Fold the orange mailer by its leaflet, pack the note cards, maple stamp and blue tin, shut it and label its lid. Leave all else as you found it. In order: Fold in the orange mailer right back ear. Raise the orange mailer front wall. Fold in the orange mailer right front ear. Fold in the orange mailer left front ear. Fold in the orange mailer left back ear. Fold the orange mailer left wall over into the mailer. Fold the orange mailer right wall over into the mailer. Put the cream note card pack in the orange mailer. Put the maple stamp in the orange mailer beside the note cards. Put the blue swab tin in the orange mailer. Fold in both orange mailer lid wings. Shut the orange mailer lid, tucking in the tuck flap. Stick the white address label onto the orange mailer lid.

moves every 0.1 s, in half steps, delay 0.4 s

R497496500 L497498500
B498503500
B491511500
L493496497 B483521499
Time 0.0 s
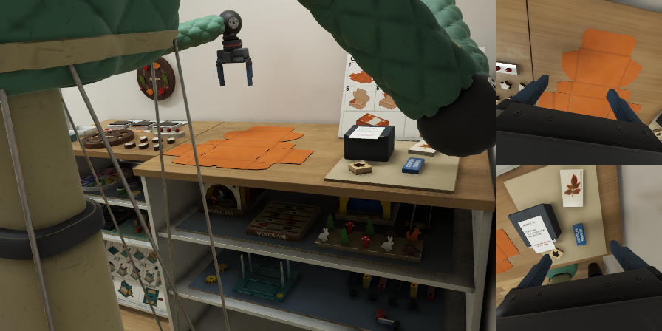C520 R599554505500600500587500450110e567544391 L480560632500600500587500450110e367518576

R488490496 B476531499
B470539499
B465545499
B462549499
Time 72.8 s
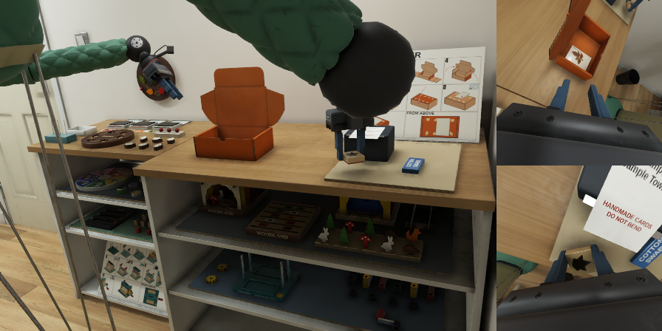C520 R551594507500600501599500513044e529526383 L432561595557577471481478404036e284521560

R405474546500516500500
R407474545500516500500
R408474547500518500500
R411478554500516500500
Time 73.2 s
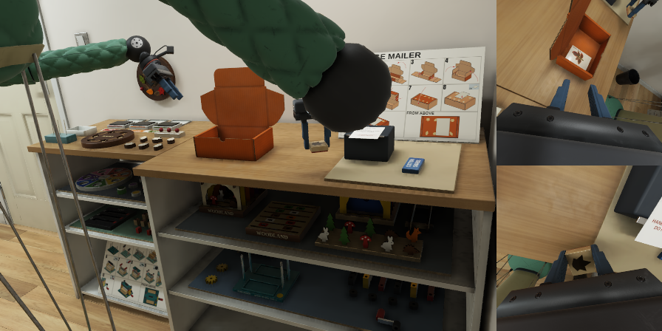C520 R530589517500600500600500499044e524533392 L432561595557577471481478404036e284521561

R414484562500516500500
R423490571500516500500
R429496579500516500500
R432500584500516500500
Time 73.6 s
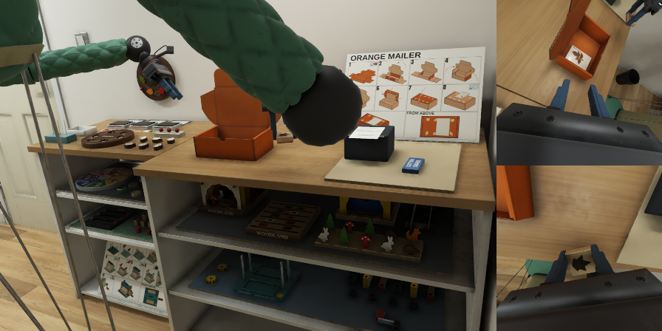C520 R510584528500600500599500486044e516540404 L432561595557577471481478404036e284521561

R436500583500514500500
R435500581502514499500
R435500581502514499500
R435500584503516500500
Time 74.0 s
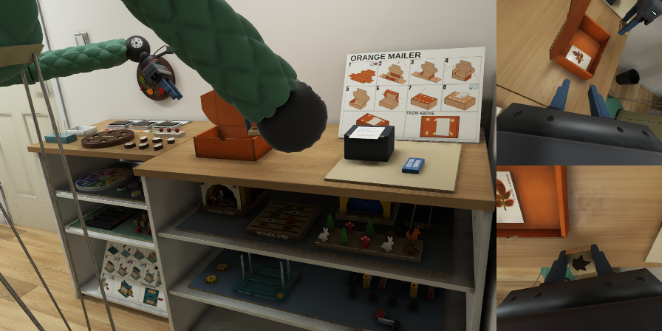C520 R495583542500600500597500476044e509545417 L432561595557577471481478404036e284521561

R438504582503516500500
R445524571500512500500
R455546557500510500500
R473566532e465500537
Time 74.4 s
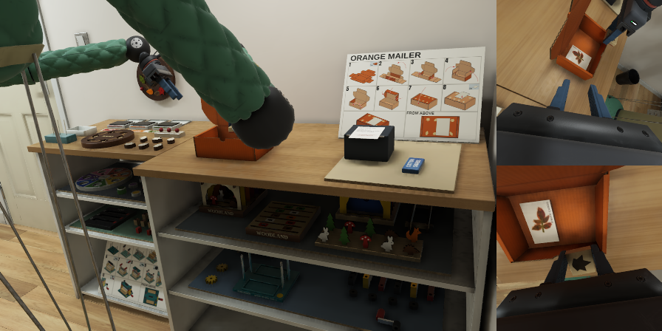C520 R481583561500600499594499466044e497548437 L432561595557577471481478404036e284521561

R493572507
R504556495
R502538496503500500513
R500516497
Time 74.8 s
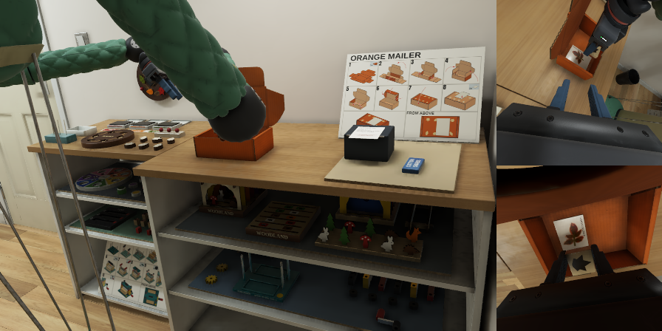C520 R469589577500600499590499456044e485548452 L432561595557577471481478404036e284521561

R500504497
hold
hold
hold
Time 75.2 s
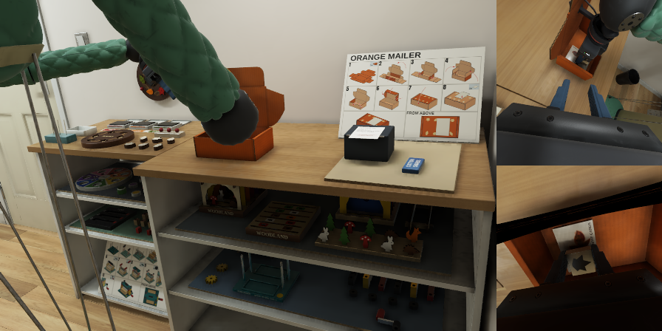C520 R468602579500600500590500456044e482550452 L432561595557577471481478404036e284521561

hold
hold
hold
hold
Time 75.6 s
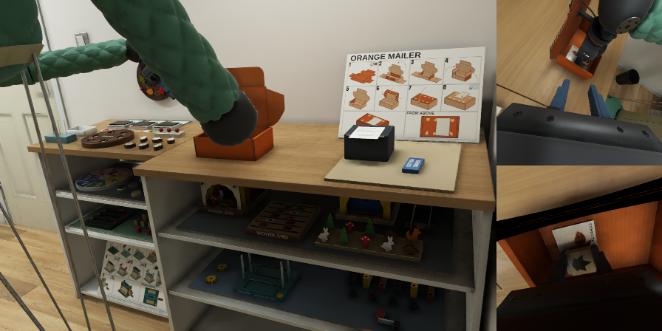C520 R468603579500600500590500456044e482550452 L432561595557576471481478404036e284521561

hold
hold
R502496496
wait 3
R500478497
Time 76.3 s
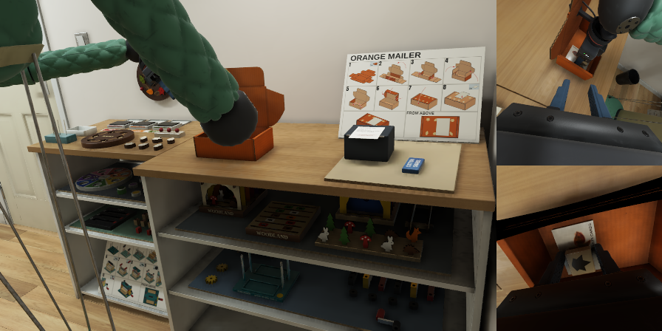C520 R468603579500600500590500456057e482550452 L432561595557577471481478404036e284521561

R501456494
R500430493
R502414486
R525422470500502500500
R553448450
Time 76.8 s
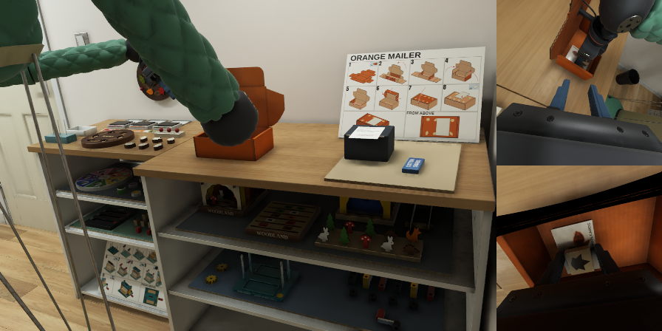C520 R468602578500600500590500456057e482550452 L432561595557577471481478404036e284521561

R572472436498502501500
R578486431498502501503e550490449
R583492430
R583494430500502500500
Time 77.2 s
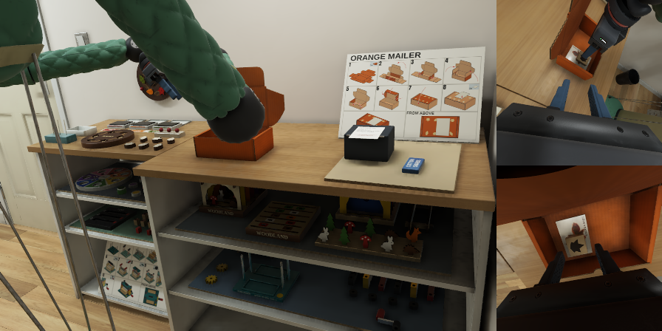C520 R472585574501600501589500455057e489548447 L432561595557576471481478404036e284521561

R579496431
R580494433500502500500
R582494433
R585494434500502500500
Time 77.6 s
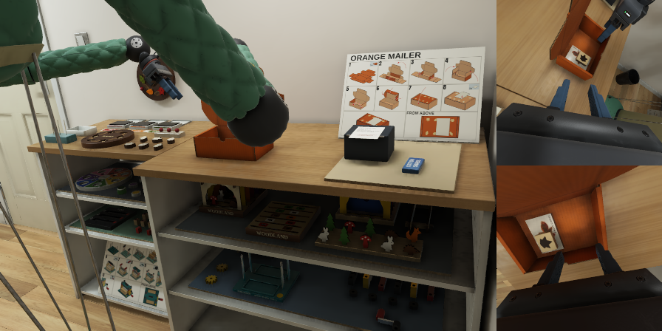C520 R487582561500600500589500454060e498547436 L432561595557577471481478404036e284521560

R588494437
R587496442499502498500
R592496446499504498500
R594498449
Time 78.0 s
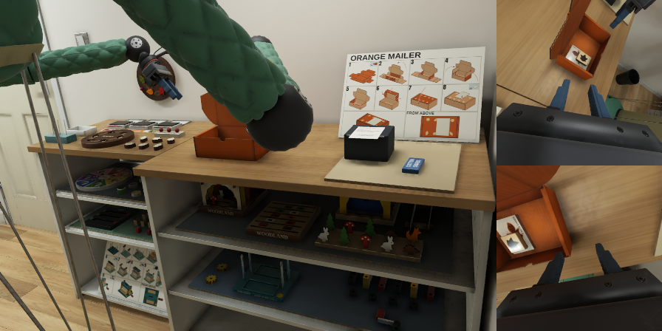C520 R507581545500600500588500453060e509545417 L432561595557577471481478404036e284521560

R591498452
R593496451500502500500
R593496451
R594496452
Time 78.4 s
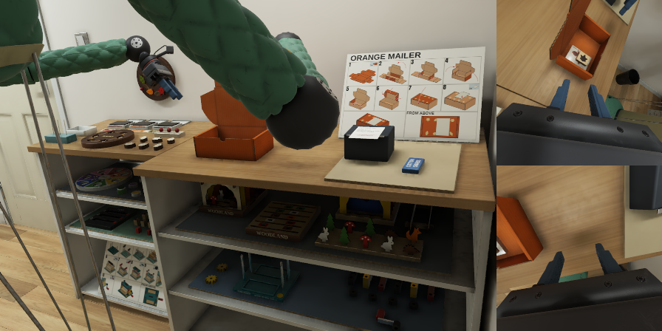C520 R526581533500600500587500451060e516540406 L432561595557577471481478404036e284521560

R592496453500502500500
R591496452
R591496452
R592496453
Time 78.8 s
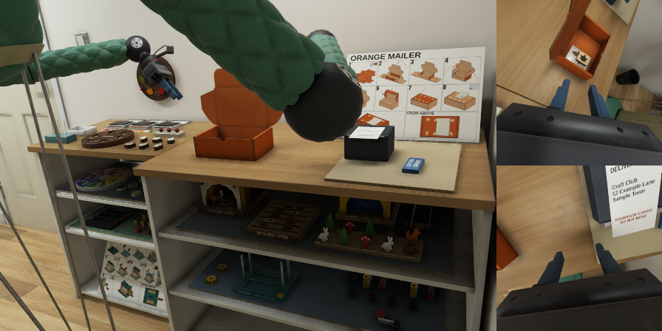C520 R547581523500600500587500450060e523534397 L432561595557577471481478404036e284521560

R589496453499502498500
R591496452
R584496456502502499500
R577496459502502499500
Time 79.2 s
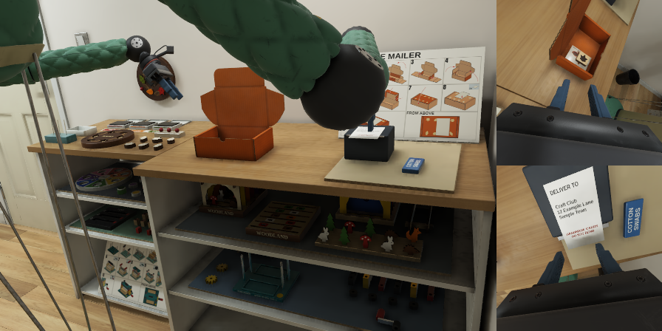C520 R568581513500600500586500449060e528528391 L432561595557577471481478404036e284521560

R557494469
R534494483
R514496492
R502496496
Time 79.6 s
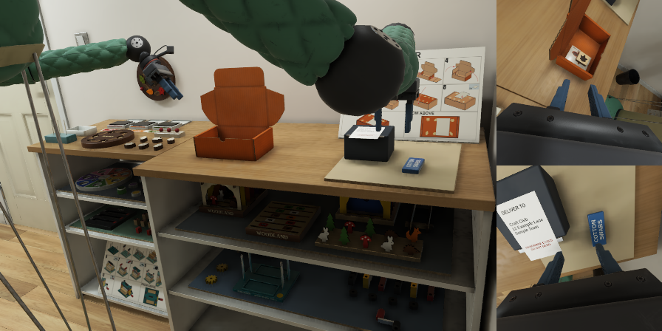C520 R585581504500600500586500448060e531524388 L433561595557577471481478404036e284521560

hold
hold
hold
hold
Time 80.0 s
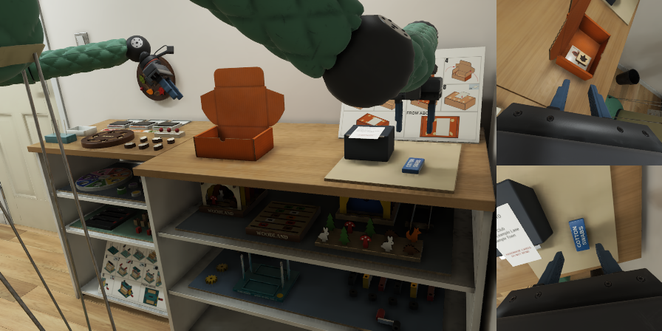C520 R594581499500600500585500448060e533522388 L432561595557577471481478404036e284521560

hold
R494494499
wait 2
R497496500
hold
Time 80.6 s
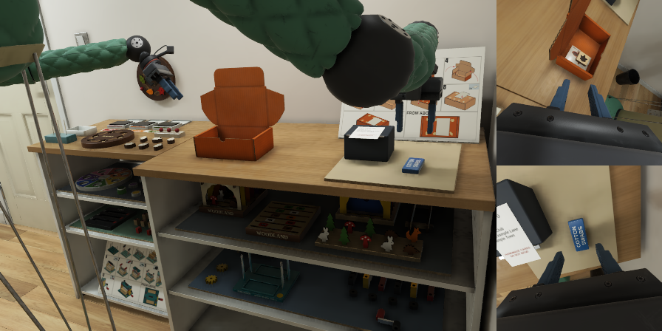C520 R594581499500600500585500448060e533522387 L433561595557577471481478404036e284521560

R497504500
R497518500
R499540498
R500558500
R498568501500502500500
R497572500
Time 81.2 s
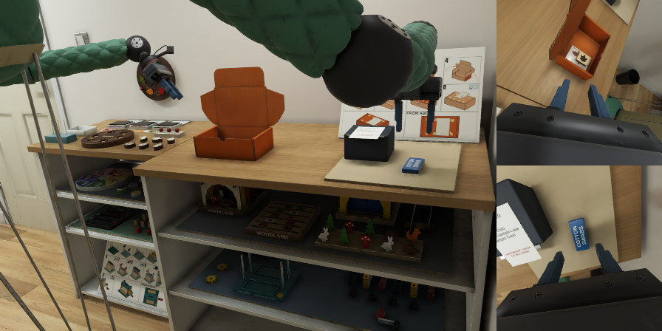C520 R594582499500600500585500448060e532523388 L432561595557577471481478404036e284521560

R499558498
R497542500
R499522498
hold
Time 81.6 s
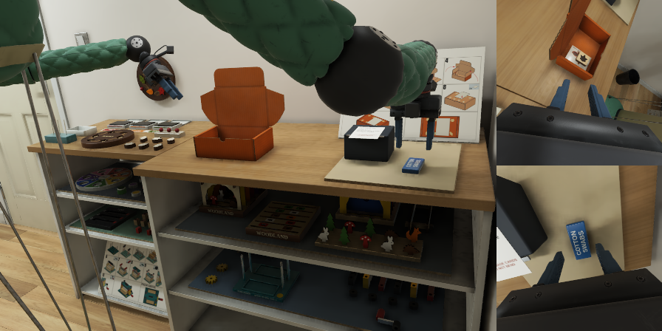C520 R594596500500600500585500447060e529527391 L432561595557577471481478404036e284521560

hold
R497496500500500500496
hold
hold
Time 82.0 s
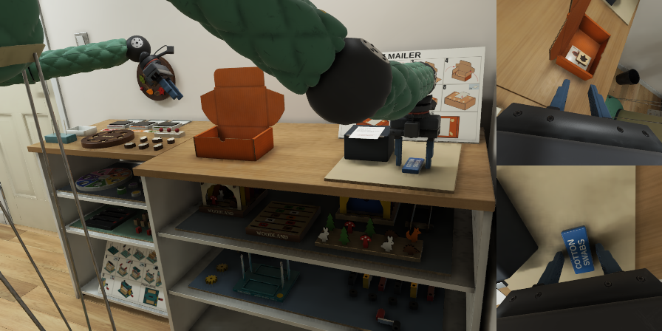C520 R594604500500600500585500447060e528529393 L432561595557577471481478404036e284521560

R499496498500500500496
hold
R496494498500500500496
hold
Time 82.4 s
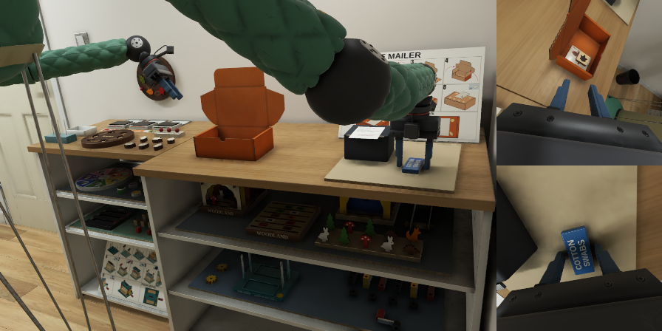C520 R594604500500600500585500447056e527529393 L432561595557577471481478404036e284521560

R497496500500500500496
hold
R497496500500500497496
hold
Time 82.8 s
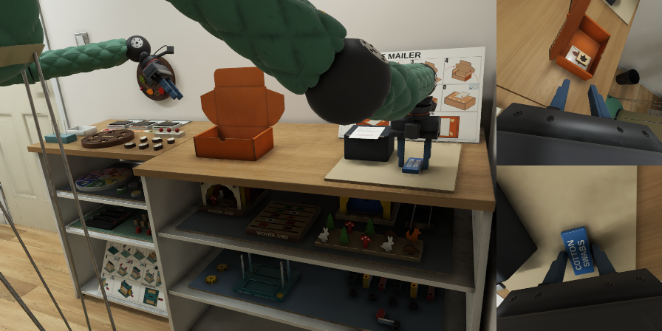C520 R594604500499600500585500447048e527529393 L432561595557577471481478404036e284521560

R498496497500500500496
hold
R499496498500500500496
hold
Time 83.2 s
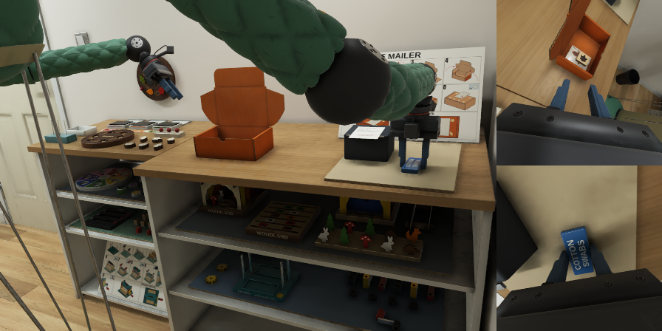C520 R594604500500600500585500447040e527529393 L432561595557577471481478404036e284521560

R497496500
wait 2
R498476497
R503454490
R520440466e523474484
R530436446
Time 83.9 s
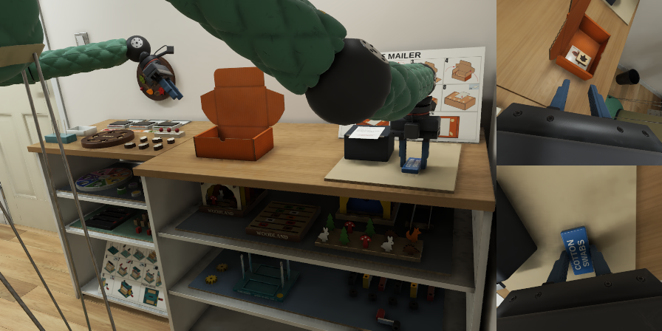C520 R594604500500600500585500447039e527529393 L432561595557577471481478404036e284521560

R514422461
R485414489
R448438523
R418472544500498500500
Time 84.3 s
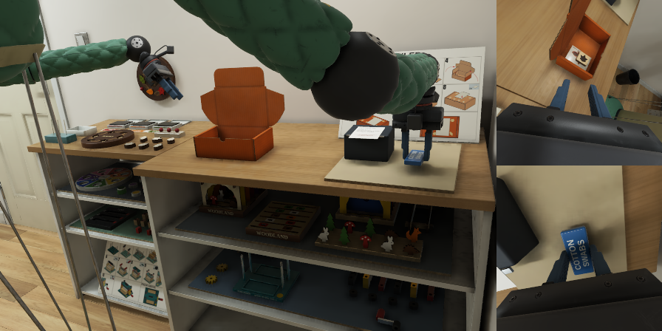C520 R597597496500600500585500447039e530526388 L433561595557577471481478404036e284521560

R402492556
R405494553
R404496552
R401496551500498500500
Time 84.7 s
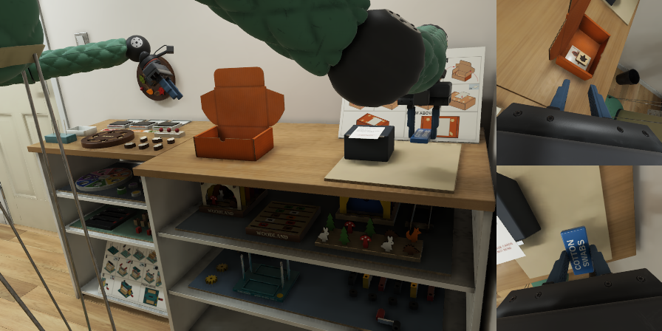C520 R594582493500600500585500447039e533521382 L432561595557577471481478404036e284521560

R401494551
R403494553501498502500
R401496554
R404494552500498500500
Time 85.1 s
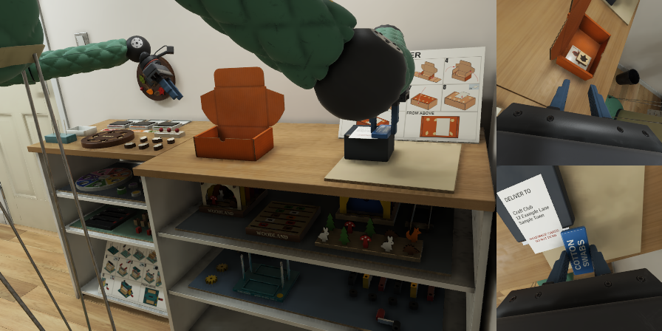C520 R571581507500600500586500448039e528528387 L432561595557577471481478404036e284521561

R404494552
R403494553
R404494552
R406496551500498500500
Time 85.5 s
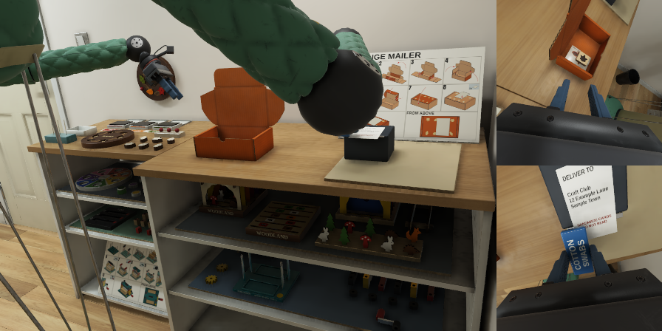C520 R553581517500600500586500449039e524533393 L432561595557577471481478404036e284521561

R404496552
R405496556500498500500
R408498561501498502500
R416502565501498502500
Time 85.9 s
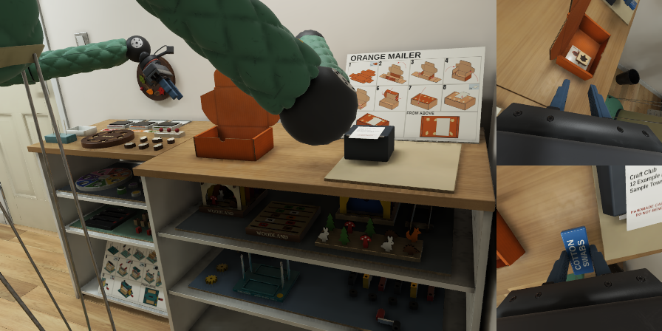C520 R530580530500600500587500450039e516540406 L432561595557577471481478404036e284521561

R422506573500496500500
R429508576500496500500
R430508580
R435516577502496499500
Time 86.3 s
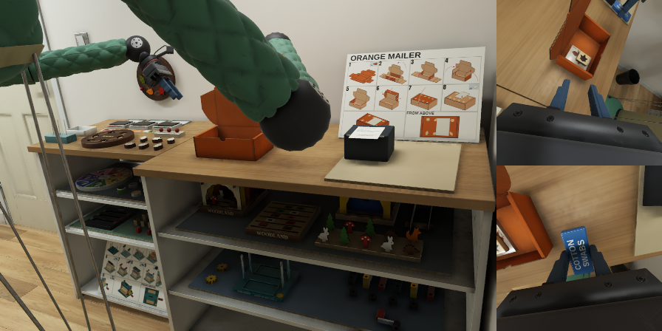C520 R510580543500600500587500452039e508545420 L432561595557577471481478404036e284521561

R448540562
R462566542e465502550
R481580521
R497578502
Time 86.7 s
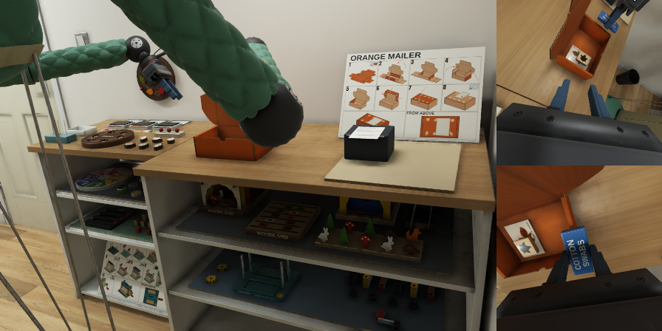C520 R494583561500600499589500454039e499546438 L432561595557577471481478404036e284521561

R501564494
R502538496500500500513
R500516497
R500504497
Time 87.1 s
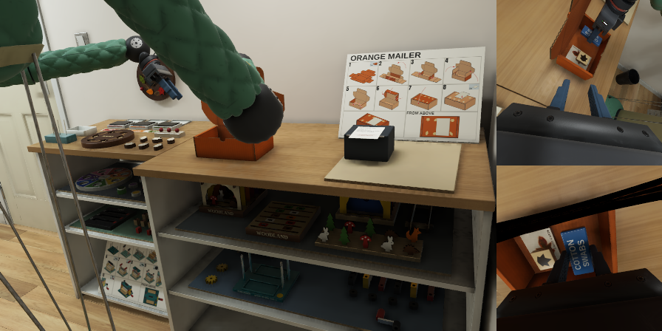C520 R487598570500600499589499455039e493548442 L432561595557577471481478404036e284521561

hold
hold
hold
hold
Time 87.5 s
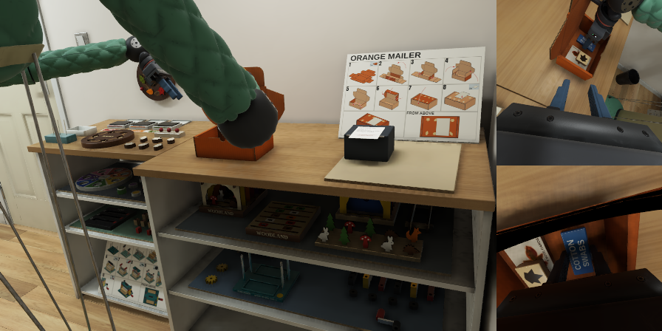C520 R487606569500600499589499455043e491549442 L432561595557577471481478404036e284521560

hold
R502498496
R504498495
hold
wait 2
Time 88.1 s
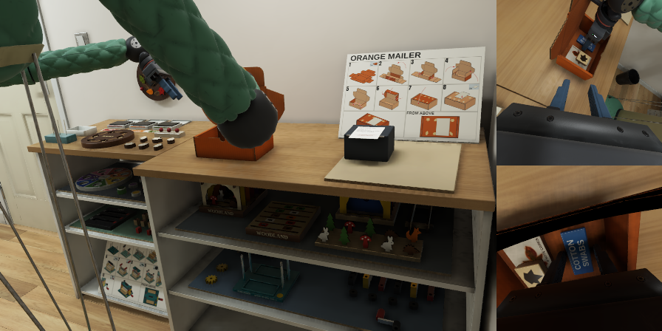C520 R487606569500600499589499455052e491549442 L432561595557577471481478404036e284521560

R499478498
R500454497
R502424499
R503408498501498502500
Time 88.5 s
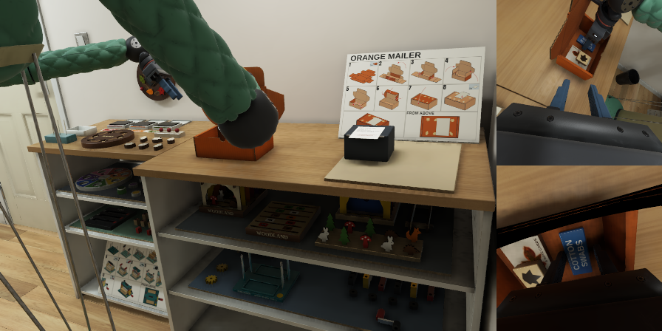C520 R488606569500600499589499455052e492549442 L432561595557577471481478404036e284521560

R509406496505490504500
R519424489509482506497
R525446484513476508500
R529464482517470510500
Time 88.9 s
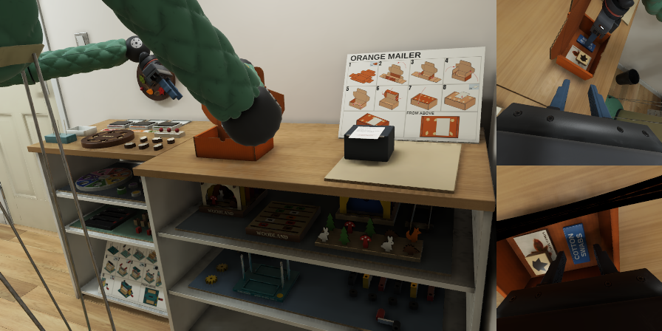C520 R488592569500600500589500455052e495547442 L432561595557577471481478404036e284521560

R532476482520468510500
R530478483517468510497
R530478483517468510500
R529478482517470510500
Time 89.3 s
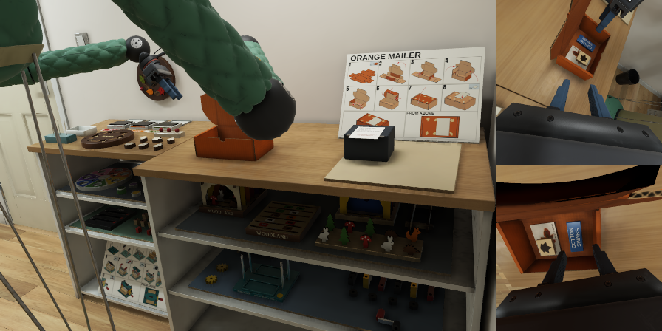C520 R493579567494599509596508472049e502545436 L432561595557577471481478404036e284521560

R529480479517470510500
R530476481520468510497
R529478482520470510500
R530476481517468510500
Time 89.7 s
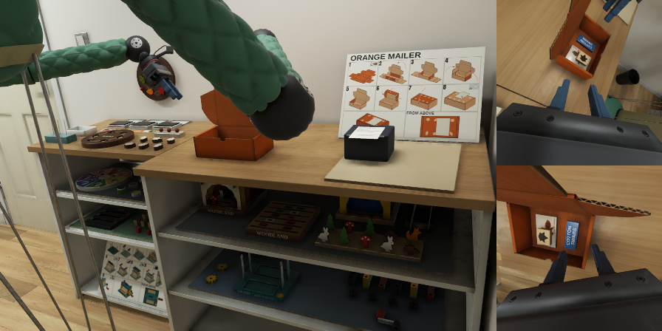C520 R499575563483597519598517497046e509542427 L432561595557577471481478404036e284521560

R530476481517468510500
R529476482517468510496
R528478480517470510500
R528476480517468510500
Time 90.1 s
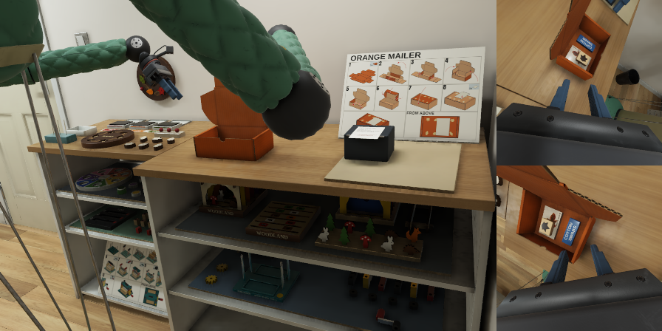C520 R506571559471592526595523523043e514540419 L432561595557577471481478404036e284521560

R527478483519470509500
R528478487519468509497 L500498500
R526482496517468507500 L509500509503506498500
R525484507518468504500 L520502520508512497497
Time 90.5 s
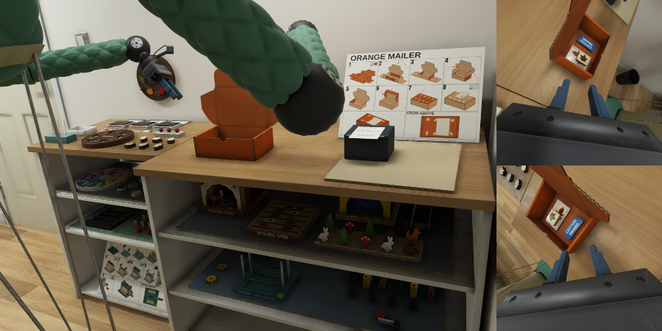C520 R512566556457586529584525548039e518537415 L432561595557577471481478404036e284521560

R521490522518470502500 L532504534511516495500e556496519
R520494538519468499496 L539506544514520492500
R518500556518468494500 L541506547516522491500
R515504565519472492500 L539506544516522491500
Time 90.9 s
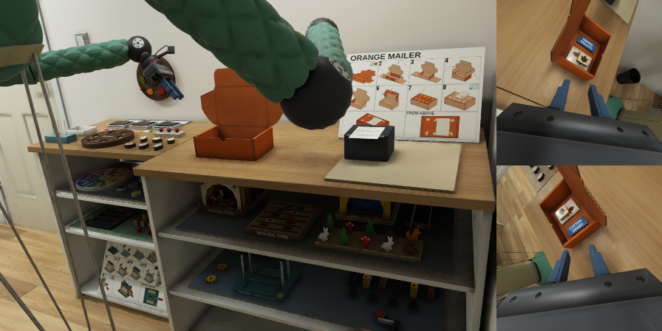C520 R518563555446579529568521570036e520535416 L434561597557577470476481405033e287521561

R508504559515478494500 L529504533513518493500
R504502536509486496500 L517500520509510496500
R502496516505494496500 L507496507506504498500
L502494499
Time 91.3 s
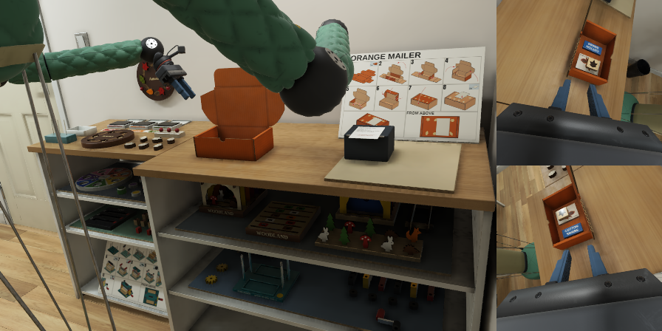C520 R522563567441576527550508586032e520531430 L443564607557576469460493409033e299520565

hold
R499498498
hold
hold
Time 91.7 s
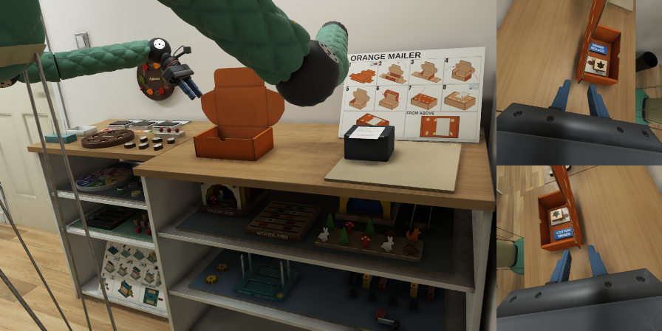C520 R523564572441576526545504589032e519530435 L446564610557576469456497410033e303520566

R498498501 L500498500
R496498501
R496496501 L499496498
hold
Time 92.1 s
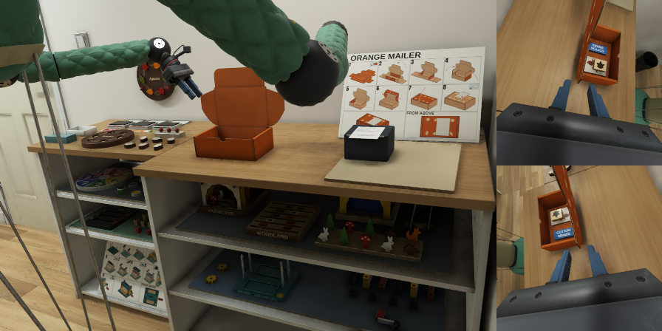C520 R523564572441577526545504589032e519530435 L446564610557577470456497410033e303520566

hold
hold
R491506501502500499497 L506506495500500500497
R482518503502500499495 L515518489500500500494
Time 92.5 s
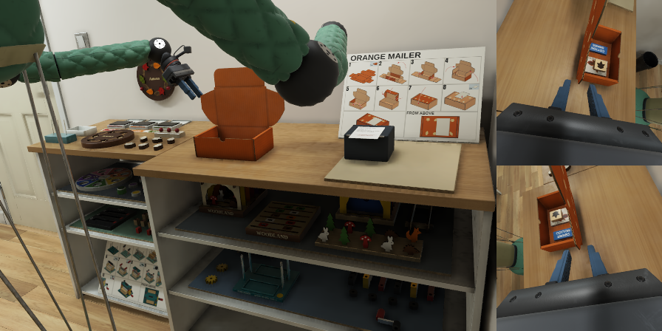C520 R523564573441577526545504589032e519530436 L446564610557577470456497410033e303520566

R475528506502500499500 L521528485502500499500
R473530507503500498500 L523530484
R476526505 L520526483
R482516503 L512516486
R491504501 L505506494
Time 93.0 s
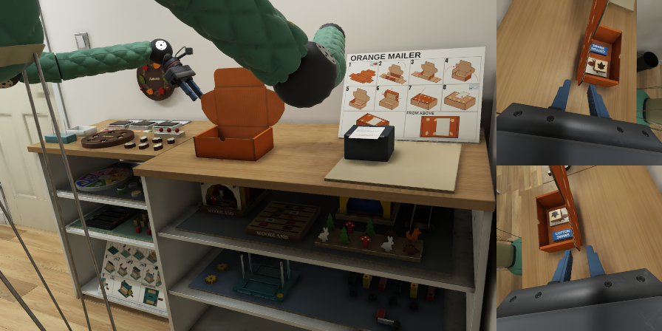C520 R521566573442577527545503589027e518531436 L448566609557577469456497410027e305521565

L500500497502500499500
R499496498
R499496498500498500473 L497496500500500500473
L499496498
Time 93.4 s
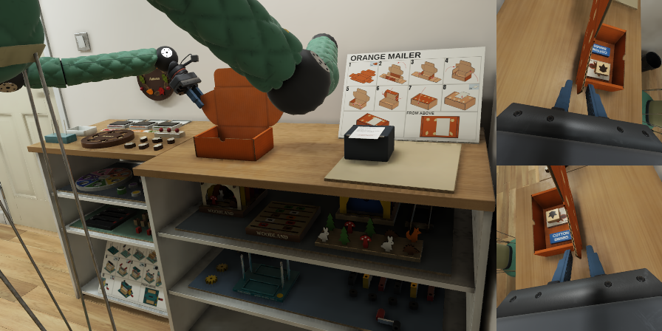C520 R516572575442577528545501589027e515533436 L453572606557576470456498410027e308524564

hold
L499498498
hold
hold
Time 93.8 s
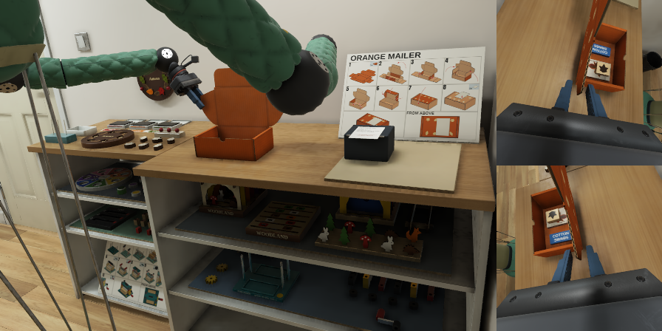C520 R516572575442577527544501590027e515533437 L453572606557576470456498410019e308524564

R498498497502504499500 L498498497500498500500
R495498494502516499500 L497498492503486500500
R492498489503528498500 L495498486503472500500
R488498484504534499500 L494498482502464499500
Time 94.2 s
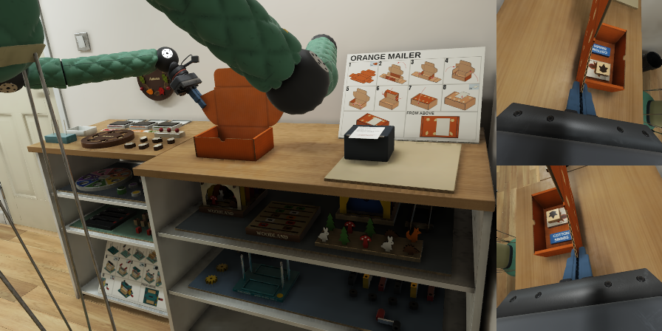C520 R516573575442577527544502590002e515533437 L453572606557576470456498410002e308524564

R488498484504536499500 L493498480502464499500
R488498487504538499500 L494498482502464499500
R486498488503538500500 L497500482502462499500
R487500489503538500500 L500500483502462499500
